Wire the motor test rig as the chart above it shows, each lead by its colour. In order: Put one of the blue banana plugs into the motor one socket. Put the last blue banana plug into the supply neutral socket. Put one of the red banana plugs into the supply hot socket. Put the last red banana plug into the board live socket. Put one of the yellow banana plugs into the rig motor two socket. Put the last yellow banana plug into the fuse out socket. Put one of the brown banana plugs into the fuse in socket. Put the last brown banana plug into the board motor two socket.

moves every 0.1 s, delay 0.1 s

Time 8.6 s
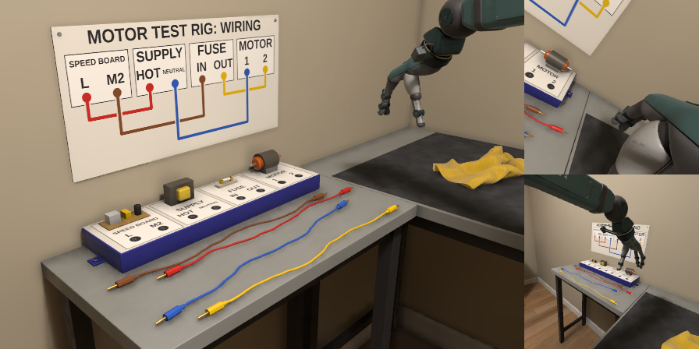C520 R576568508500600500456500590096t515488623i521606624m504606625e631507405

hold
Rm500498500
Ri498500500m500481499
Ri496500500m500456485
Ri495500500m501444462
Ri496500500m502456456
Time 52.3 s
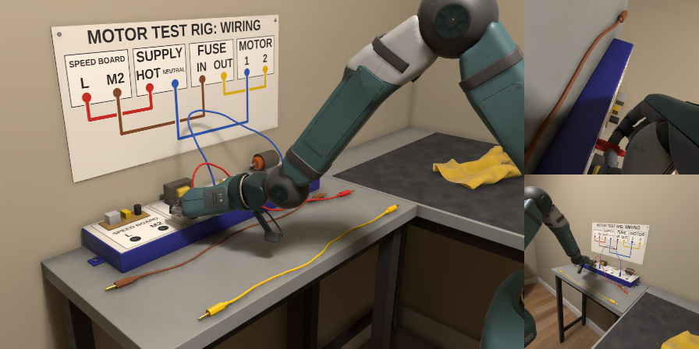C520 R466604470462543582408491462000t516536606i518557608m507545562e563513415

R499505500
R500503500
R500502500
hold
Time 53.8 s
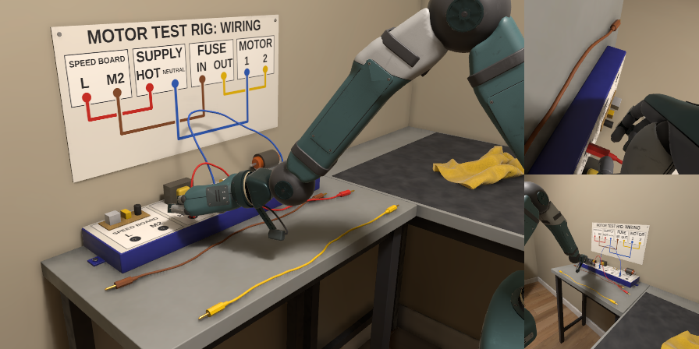C520 R469601465460544580409487461012t517528606i517566608m507544570e567510412

R505493491487504514500m500500504
R505492490484505516500
R506490491481505515500
R507488493480505513500
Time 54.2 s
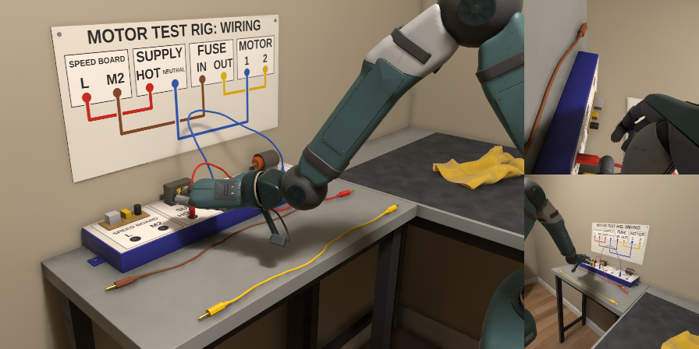C520 R470598461455551573412463471012t517528606i517566608m507544574e570509411

R508487496479505511500
R510487499478506510500
R512487503477507507500
R516487507478508505500
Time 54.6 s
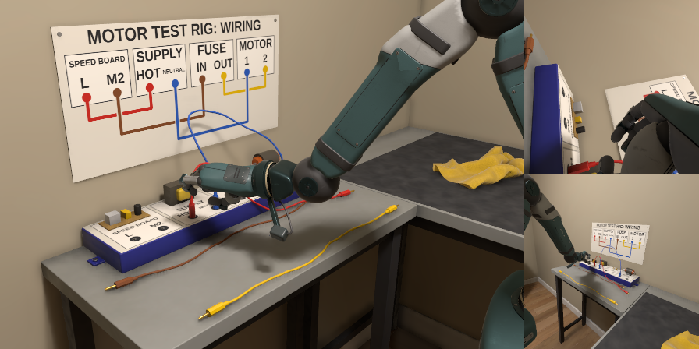C520 R474593459451565558418443494012t517528606i517566608m507544574e577505408

R526486516482510502500
R536486525487511499500
R541487531494511495500
R544491535498510492500
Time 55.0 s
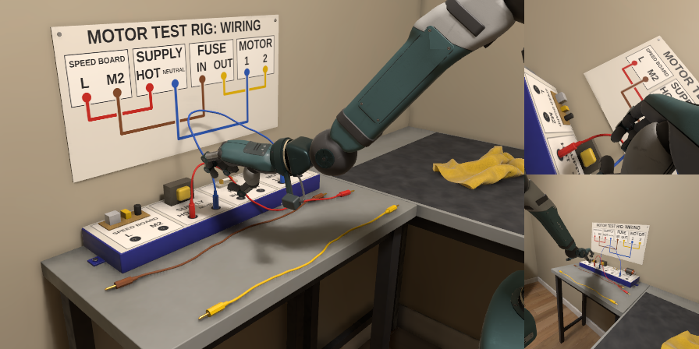C520 R489587468460578549420445522012t517528606i517566608m507544574e589501405

R545494538500510490500
R545496539501509489500
R544498540501509487500
R545499540500508486500
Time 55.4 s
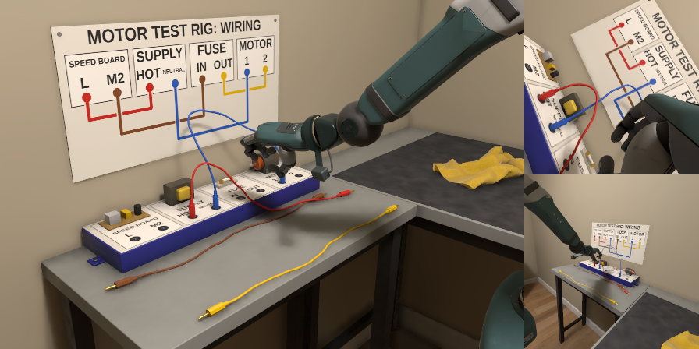C520 R506585482476582552416455532012t517528606i517566608m507544574e597499402

R545501540499508486500
R545503541498507486500
R545505542497507486500
R545507541495507486500
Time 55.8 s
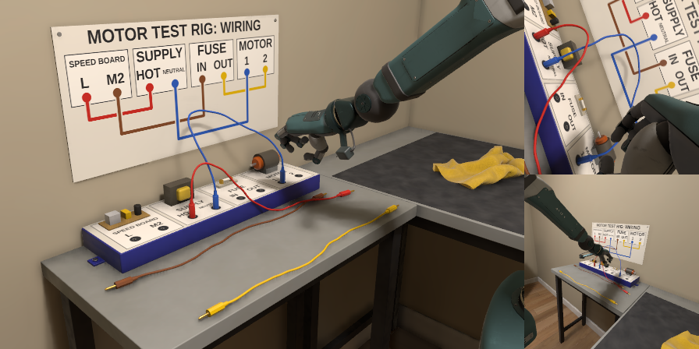C520 R525586498499586551413474543012t517528606i517566608m507544574e598499404

R545511541493507487500
R543516540493507488500
R537527534493506491500
R529536526494505494500
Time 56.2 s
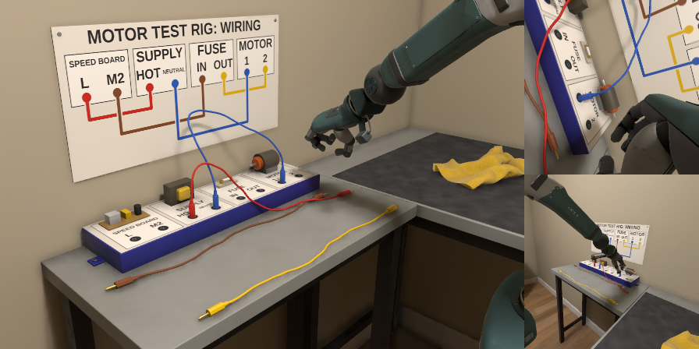C520 R543592514519589541416494553012t517528606i517566608m507544574e596502415

R517536515496503496500
R507530506
R503517501
R501506500501500500500
